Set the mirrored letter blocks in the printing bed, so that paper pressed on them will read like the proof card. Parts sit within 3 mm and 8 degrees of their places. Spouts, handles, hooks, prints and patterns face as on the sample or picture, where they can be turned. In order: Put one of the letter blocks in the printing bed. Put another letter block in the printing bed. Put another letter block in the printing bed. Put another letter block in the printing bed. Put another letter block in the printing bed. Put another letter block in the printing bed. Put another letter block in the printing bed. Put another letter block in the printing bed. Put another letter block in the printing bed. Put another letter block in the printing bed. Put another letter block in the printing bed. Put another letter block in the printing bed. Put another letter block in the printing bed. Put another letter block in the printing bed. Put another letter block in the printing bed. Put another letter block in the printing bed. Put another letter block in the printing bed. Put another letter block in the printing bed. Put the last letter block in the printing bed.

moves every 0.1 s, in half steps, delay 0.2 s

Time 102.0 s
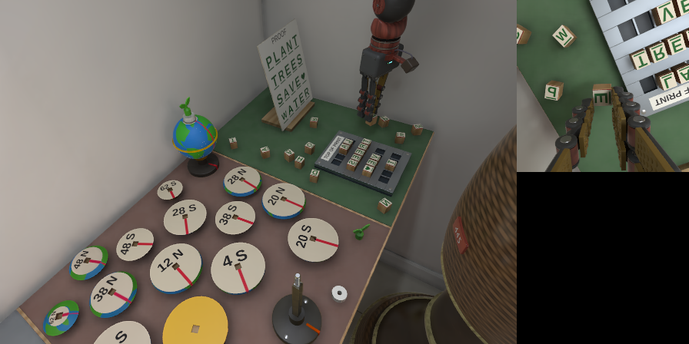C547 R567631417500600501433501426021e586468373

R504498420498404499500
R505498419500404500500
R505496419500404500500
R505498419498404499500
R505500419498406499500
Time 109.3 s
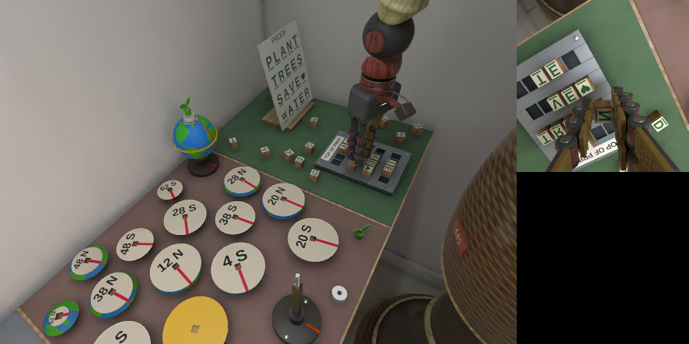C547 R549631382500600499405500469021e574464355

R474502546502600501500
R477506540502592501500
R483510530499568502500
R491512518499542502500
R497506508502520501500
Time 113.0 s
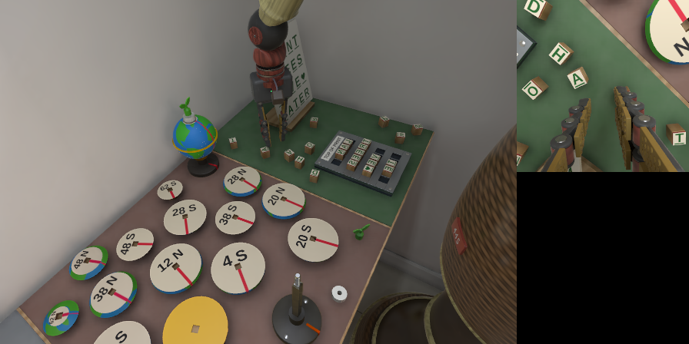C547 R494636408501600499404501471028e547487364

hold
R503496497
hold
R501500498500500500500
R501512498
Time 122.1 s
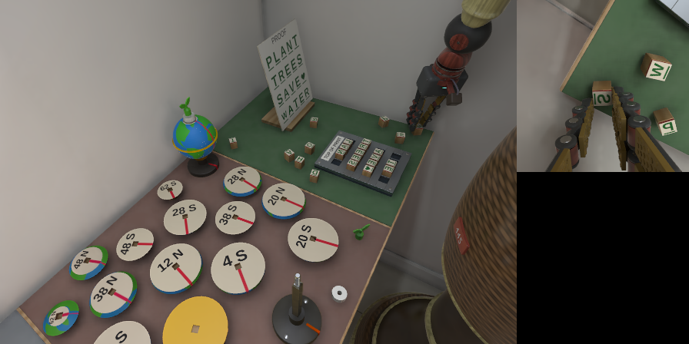C547 R603645423500598521400501499021e608479372

hold
R501478496
R500458496500502500500
R487444489500510500500
R469448474500520500500
R436458453500534500500
R409470434499550502500e446490427
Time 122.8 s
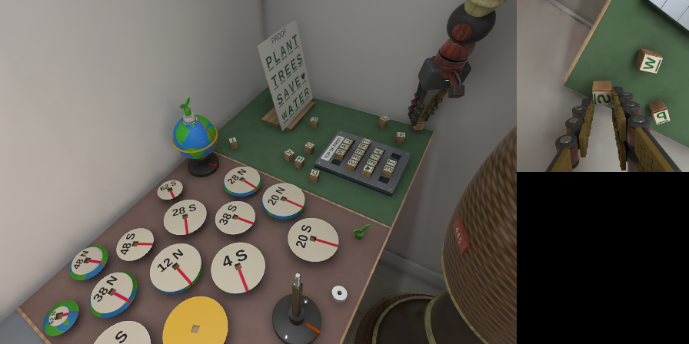C547 R600635421502598521400501507021e606471366

R394486423499558502500
R396500425497560501500e435508461
R420510440497546503500e445508488
R448514462497530503500e456506509
R478512479499516504500e477506511
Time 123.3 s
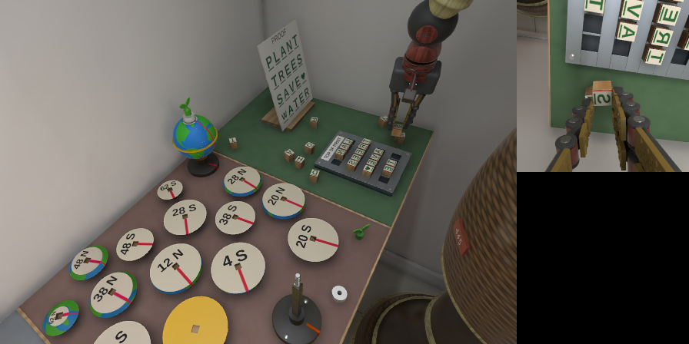C547 R577632405512598519412501548021e592472350

hold
hold
hold
hold
hold
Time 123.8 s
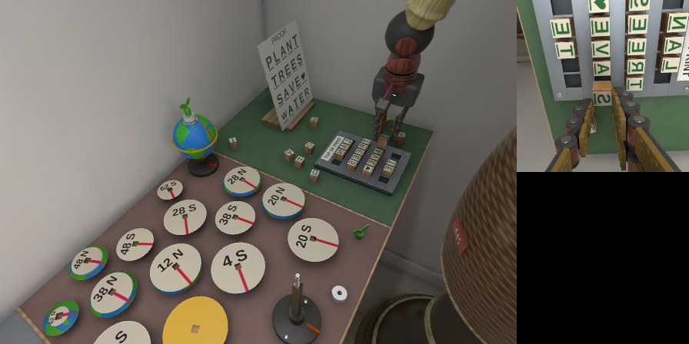C547 R573634401512598517418500557021e589472351

R498498499
hold
hold
hold
R501510498
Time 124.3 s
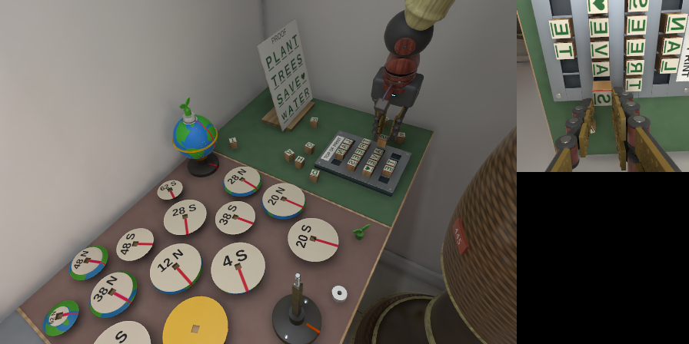C547 R572634401512598517418500557021e589473351

R503522499501500498500
R503526499
R500520500e491518512
R501518496e490514515
R501514498502500501510e491512514
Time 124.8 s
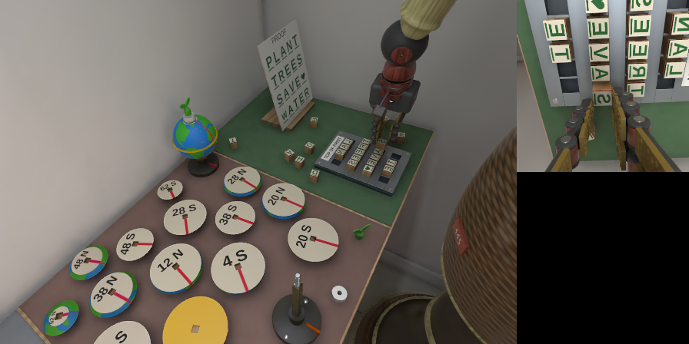C547 R572640402513598517418501557021e587477353

R501510496500500500507
R501512498
hold
hold
hold
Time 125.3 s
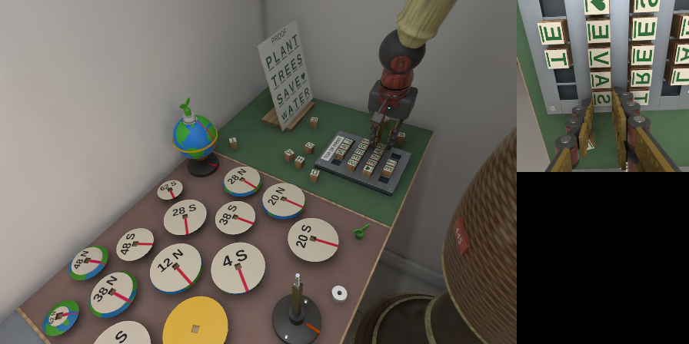C547 R572643402513598516418502557024e585479356

hold
hold
hold
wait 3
R503496497
hold
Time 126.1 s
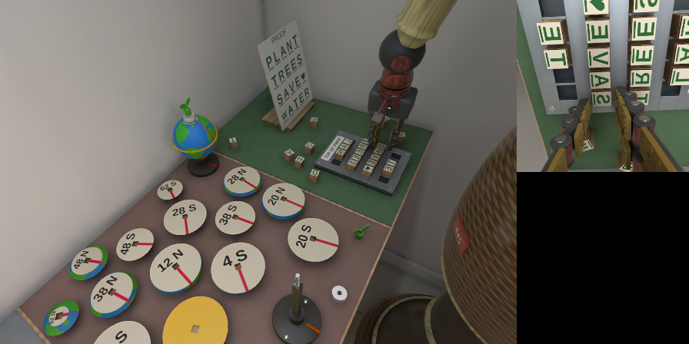C547 R572643402513598517418501557029e586479355

hold
hold
R501480498
R502462501
R506460513499508504500
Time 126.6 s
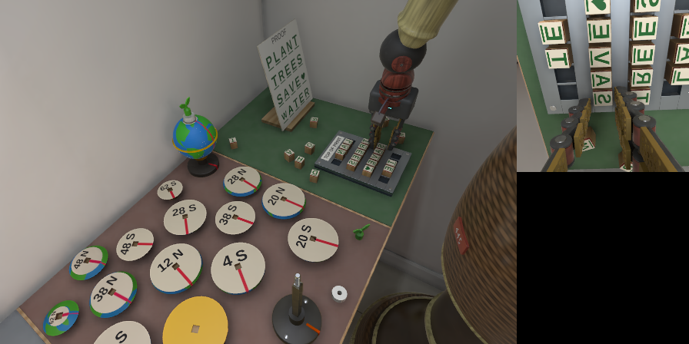C547 R572640402513598517418501557029e586478355

R512472530496520505500
R519484563490538509500
R526488591487554512500
R530496605486562516500
R528502602489562517500
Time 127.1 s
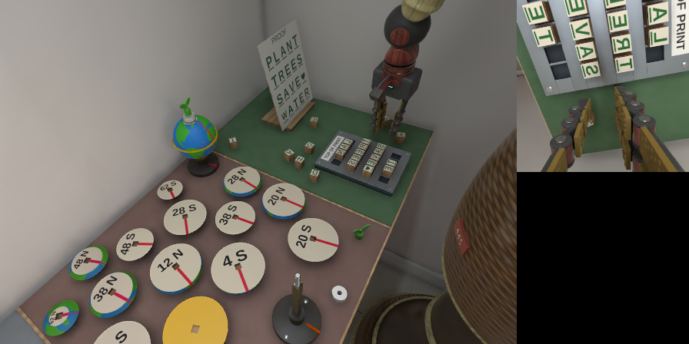C547 R576635416509599506439501579029e589473367

R524506575493548514500
R516504544497530509500
R506500517
R502498501502504501500
hold
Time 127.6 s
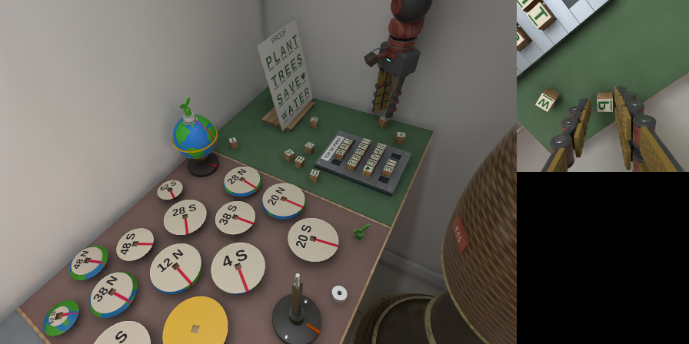C547 R581637431500600499465501594029e595478380

R501498498
hold
hold
R501510498
R499524497500502500500
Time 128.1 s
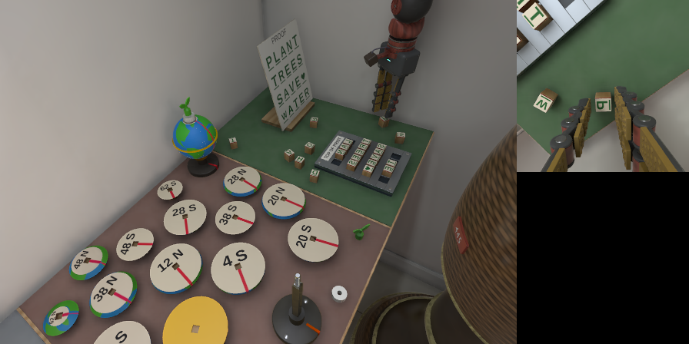C547 R580637431500600499465501594029e595478380

R500532496
R501526498502500501486
R501516498502500501500
R501506498
hold
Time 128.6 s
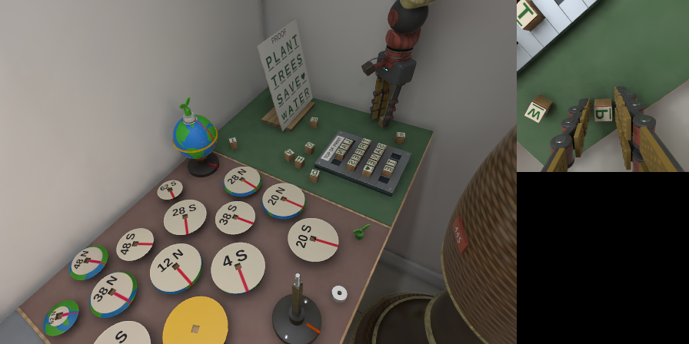C547 R580644431500600499466501594029e594483383

hold
hold
hold
hold
R503498499500500500492
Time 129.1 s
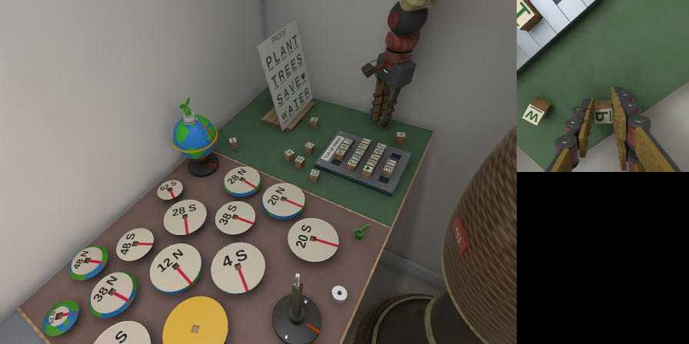C547 R580645431500600499466501594021e594483383

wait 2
R501476496
R501456496500498500500
R499444497500488500500
R496448492500474500500
R489456490500448500500
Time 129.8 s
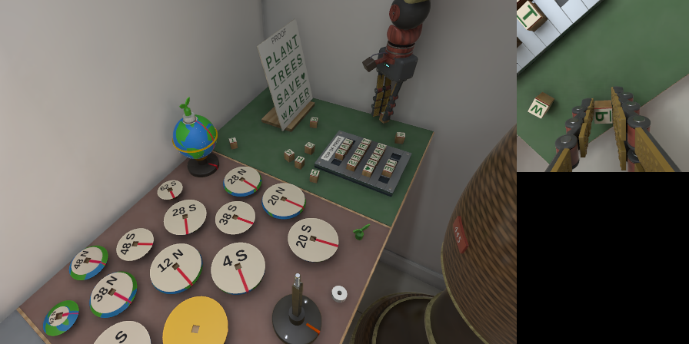C547 R580637431500600500461500592021e595478380

R482466485500424500500
R478478483500410500500
R478486483500402500500
R479494482500400500500
R478496483500400500500
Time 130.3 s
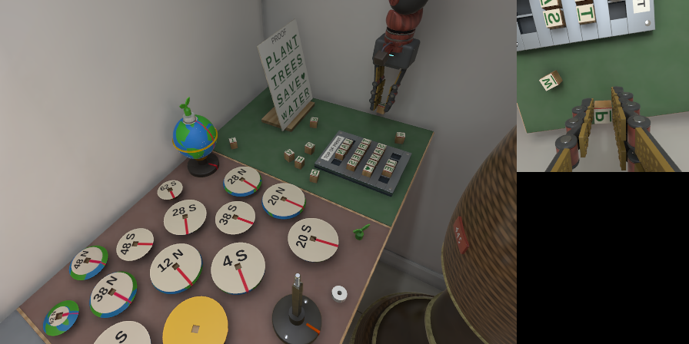C547 R575631427500600500409500541021e593472376

R479496482500400500500
R479496482500400500500
R479498482499400502500
R479498482499400502500
R479496482500400500500
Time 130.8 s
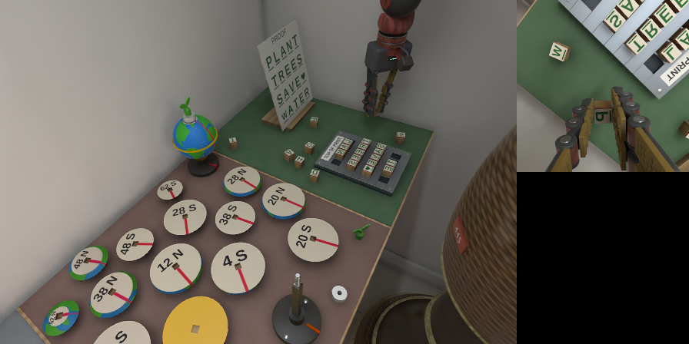C547 R569631423500600500411500454021e590471374

R479496482500400500500
R479496482500400500500
R479496482500400500500
R479496482502400501500
R479498482500398500500
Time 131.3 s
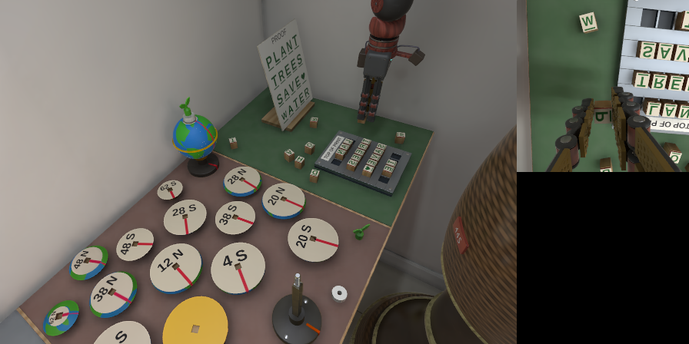C547 R564631419500600499473499404021e586471372

R480498480500400500500
R479500482500400500500
R479504482500404500500
R482508485500412500500
R487510489502436501500
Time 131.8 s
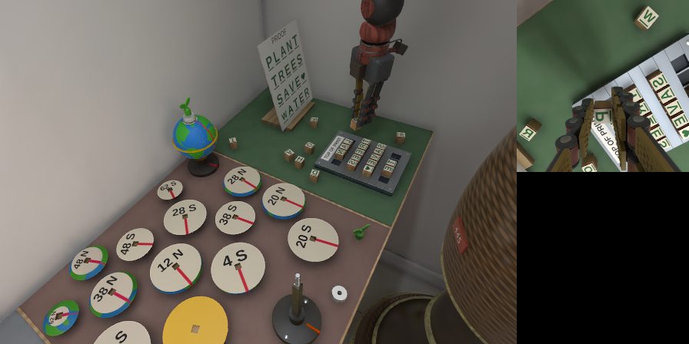C547 R557632415501600499565499424021e582471370

R493512491502460501500
R498508493500480500500
hold
hold
hold
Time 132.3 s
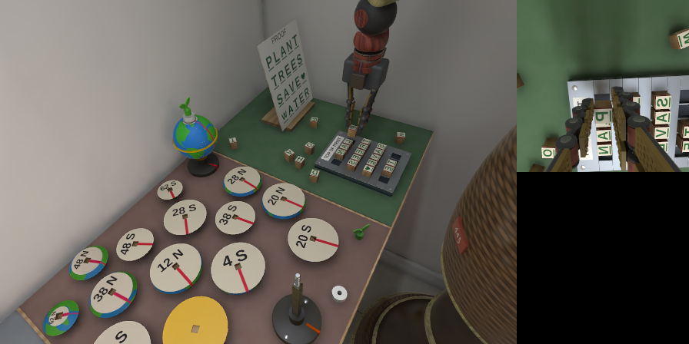C547 R555635414501600500582499443021e580473370

R501508498
R501520498497498501500
R503526499
R502522501
R503518499
R501514496502500501510
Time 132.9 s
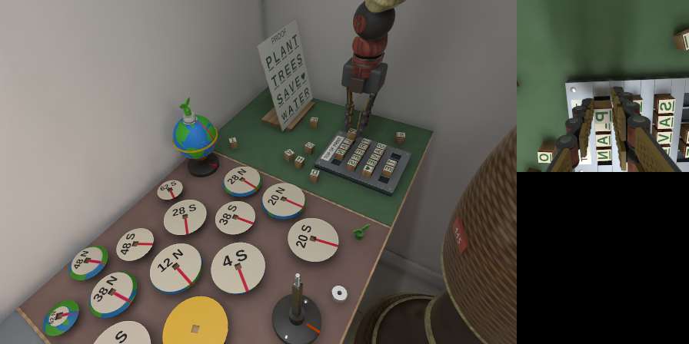C547 R555640414501600498583498444021e579477373

R501508496502500501507
R501508498
hold
hold
hold
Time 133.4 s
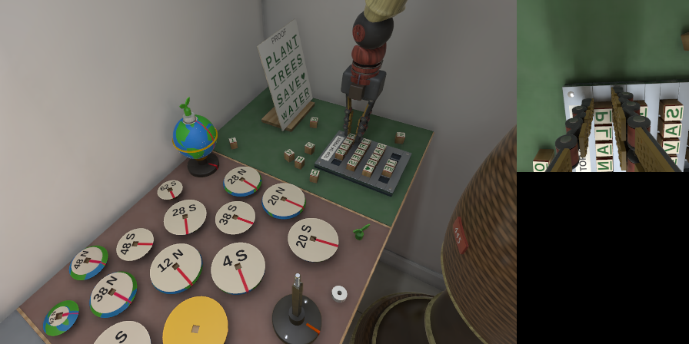C547 R555643414500600499583499444022e578479374

hold
hold
hold
R501478498
R499462497
R487460500500504500500
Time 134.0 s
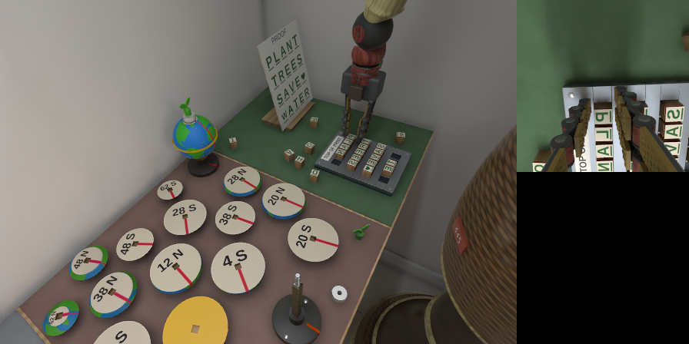C547 R555643414500600499583499444028e579479373

R469472497498508499500
R433480503500516500500
R404486505500524500500
R385490506500528500500
R379492504500530500500
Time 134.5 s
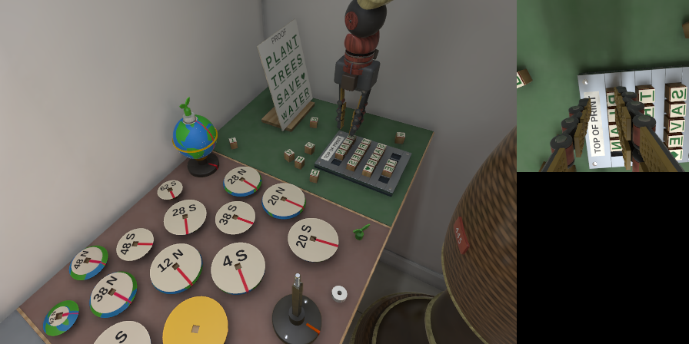C547 R546635414500600499578499437028e573476370

R377494504500530500500
R376494505501532503500
R378496506501532503500
R378496506501530503500
R376496505499530502500
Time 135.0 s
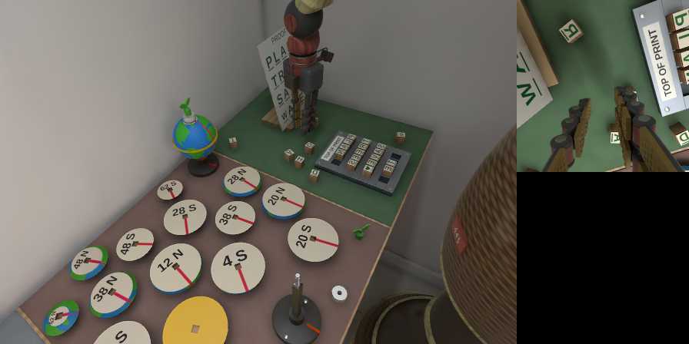C547 R510634417501600499555499417028e556484369

R376498505501530503500
R383502506501530503500
R394504504501526503500
R422504503501520503500
R452506502501512503500
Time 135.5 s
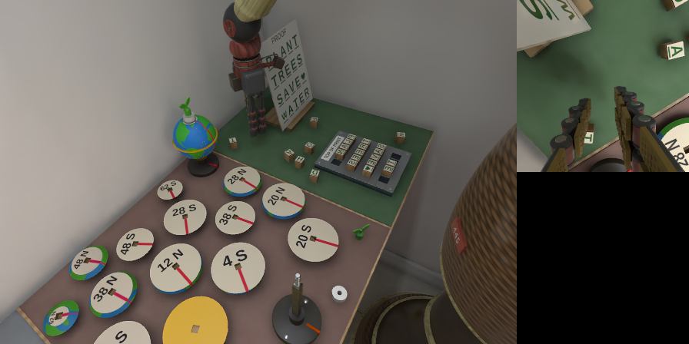C547 R478636419502600499532499405028e541498368

R481502499501506503500
Re498532499
R503494499
hold
R503500499
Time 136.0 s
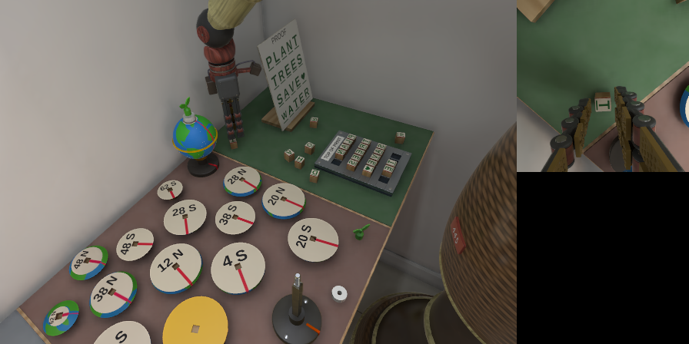C547 R472637419501600500526499403028e538503368

R503514497
R503526497
R503530497
R503526499500500500486
R503516497
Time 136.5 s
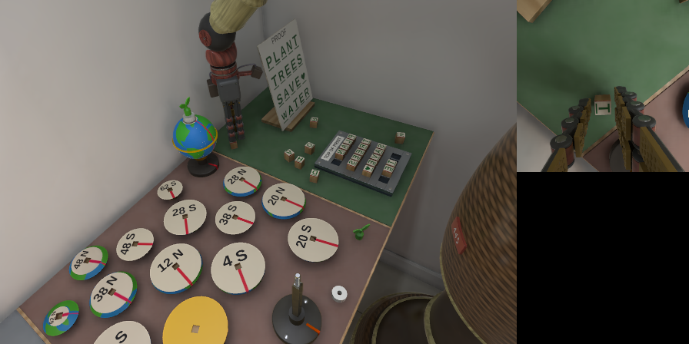C547 R472642419501600500526500403028e537507368

R503506497
hold
hold
hold
R501496498
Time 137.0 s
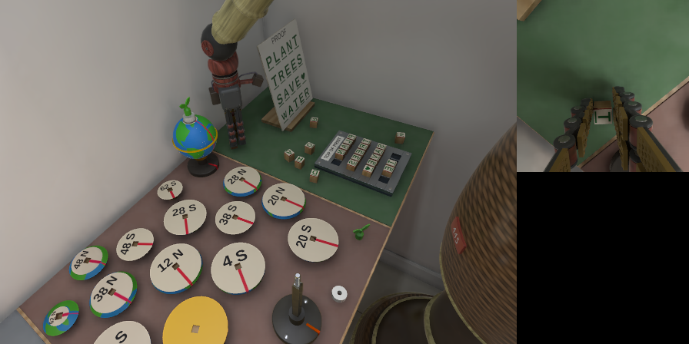C547 R472645419501600500526499403022e537509369

R501496498500500500492
hold
hold
R501474498
R503454497500502500500
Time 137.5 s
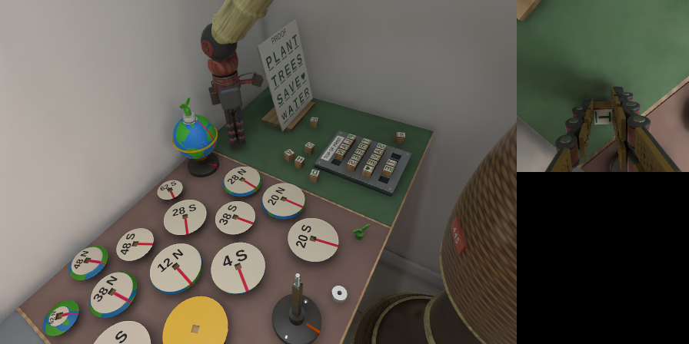C547 R472645419501600499526499403021e537509369

R511442493500510500500e510468491
R529448485500524500500e519468490
R549454478500548500500
R567464469500570500500
R580478461498582499500
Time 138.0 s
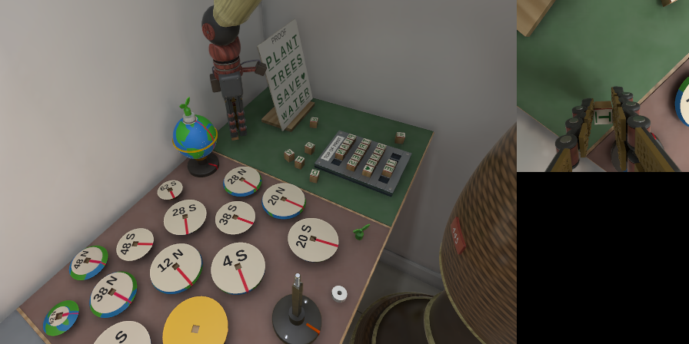C547 R479632416500600500501500400021e542498366

R587488460498588499500
R587494460498590499500
R587496460498592499500
R587498460499592497500
R587498460499590497500
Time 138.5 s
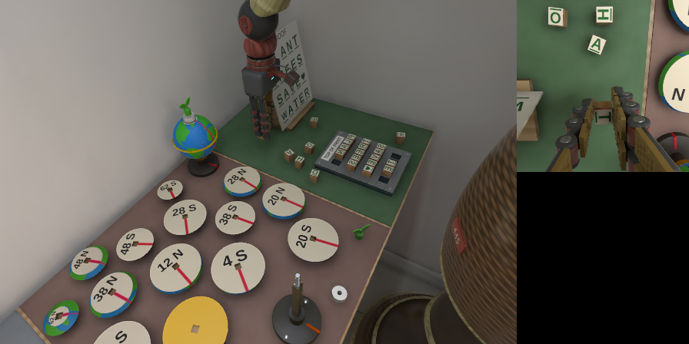C547 R501631406499600500428499430021e553483361

R587496460499590497500
R587496460498592499500
R587498460500592500500
R587502460498590499500
R583504460499586497500
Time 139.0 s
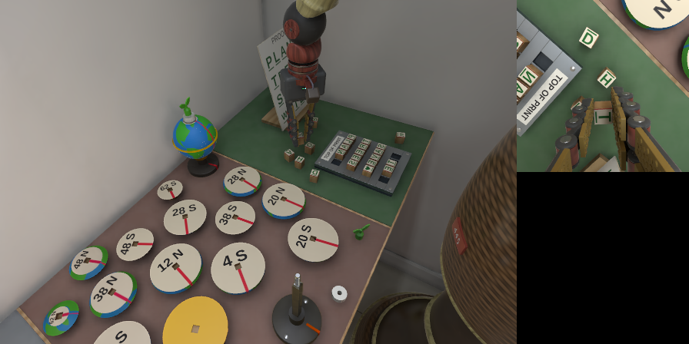C547 R524631396499600500400499505021e564474357

R577508465499578497500
R555512473501558498500
R537512482500538500500
R516506491500518500500
hold
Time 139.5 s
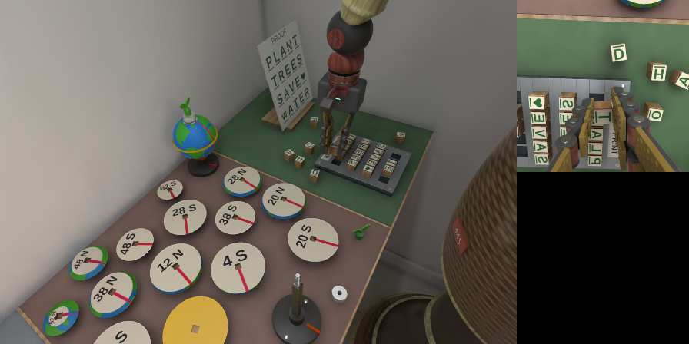C547 R539634390500600500417500556021e570471356

hold
hold
R503510497
R501522496501498503500
R501526496
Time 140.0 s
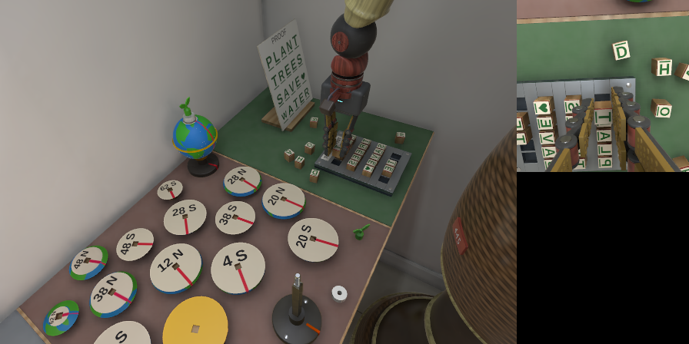C547 R539635389500600500417500556021e570471356

R501520498
R501518498
R501516496502500501510
R501508498502500501507
R503504499
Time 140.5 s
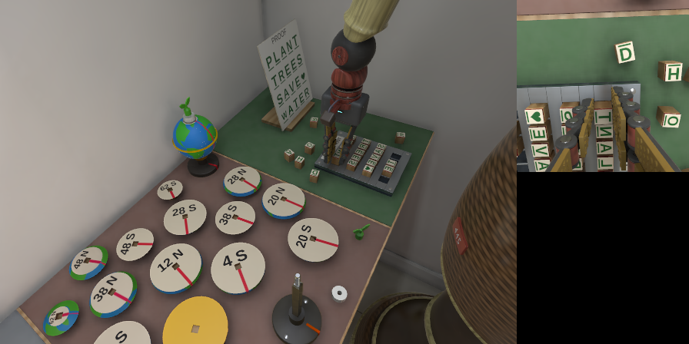C547 R539642389499600500417499556021e568476358

hold
hold
R501496498
hold
hold
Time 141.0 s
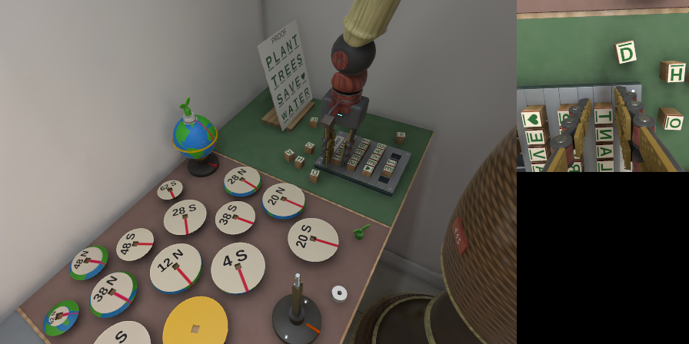C547 R539643389499600500417499556028e568477359

hold
R501480498
R498464499
R486460503500506500500
R469470508498512499500
R434480523498524499500
R403488532499534497500
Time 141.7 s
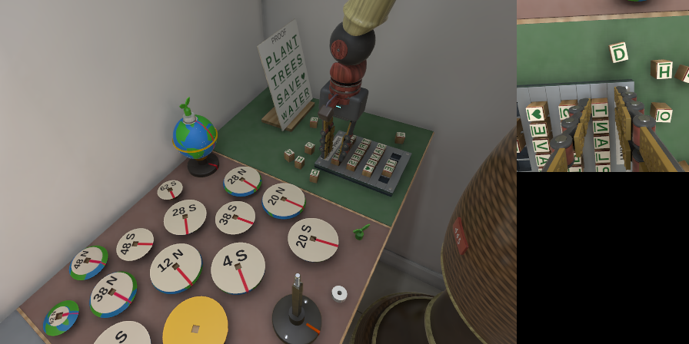C547 R536636390499600500419499559028e568473357

R386494537501538498500
R394502533500538500500
R423504525499528502500
R452504514499518502500
R481500506
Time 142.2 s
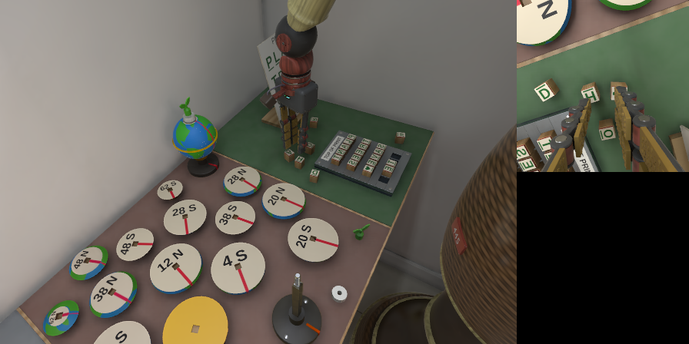C547 R510636399501600499441501580028e556481360

hold
R501496498
R501498498
R501500498
R503512499
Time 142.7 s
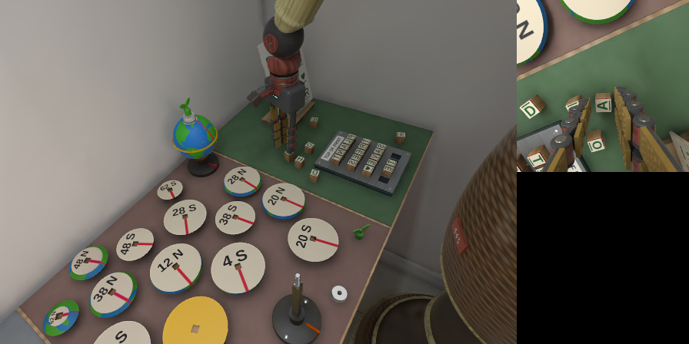C547 R507637400501600499443501582028e554482360

R503524499
R503530497
R501526498502502501486
R503518497
R503506497500500500500
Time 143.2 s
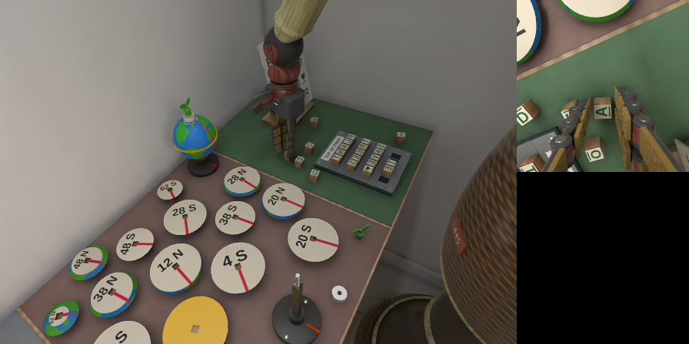C547 R507643400501600499444501583028e552487362

hold
hold
hold
R501498498
hold
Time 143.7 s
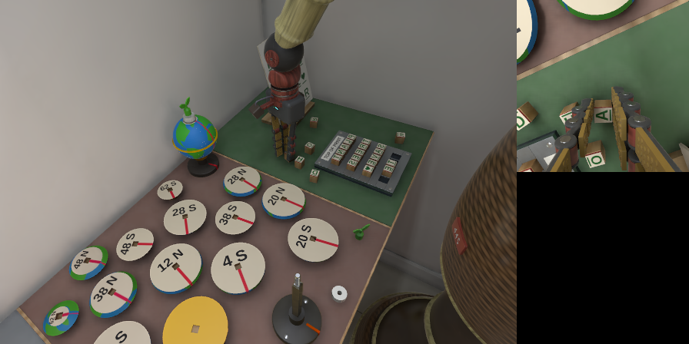C547 R508644400501600499444501583022e552488362

R501498498500500500492
hold
hold
R501478498
R503456497502498501500e513478488
R510442497502488501500
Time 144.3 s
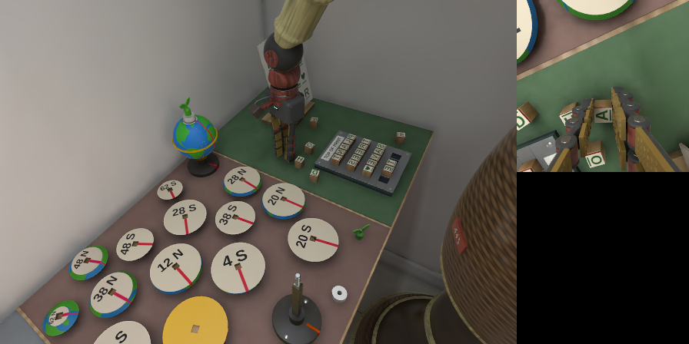C547 R507642400501600499444501583021e552487362

R524446494500472500500
R538454495500446500500
R556468493500422500500
R568482489500406500500
R573488488501400498500
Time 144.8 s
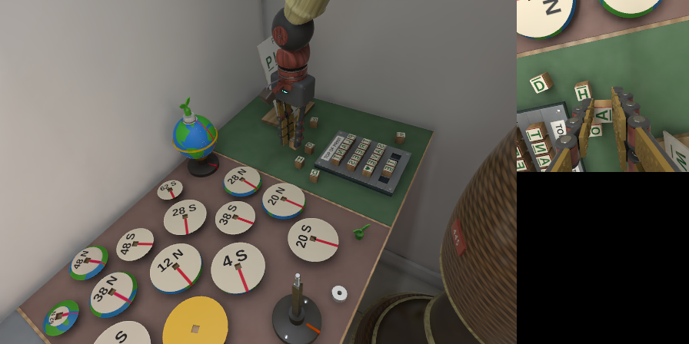C547 R516631399499600500413499550021e560477358

R574494489501396498500
R573496488501396498500
R573498488501396498500
R573496488501396498500
R574496489501396498500
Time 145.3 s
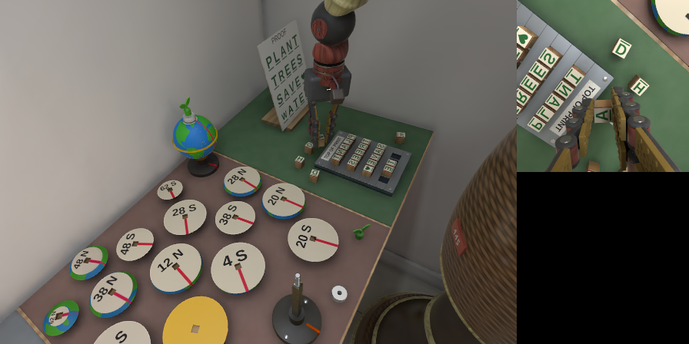C547 R533631397499600500405500469021e570471358

R574498489501396498500
R573498488501396498500
R573498488501396498500
R573496488501396498500
R574496489501396498500
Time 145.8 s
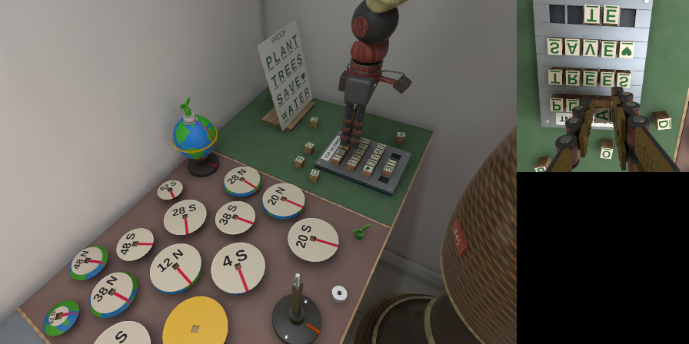C547 R554631394500600500478500402021e579467358

R574498489501396498500
R573502488501396498500
R568504489501400498500
R564508489501408498500
R548512492501432498500
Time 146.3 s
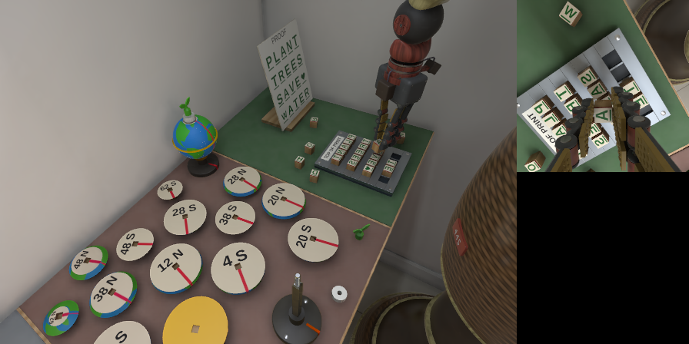C547 R573632391500600499564500423021e589464360

R530512494501458498500
R514506497501480498500
hold
hold
R501510498
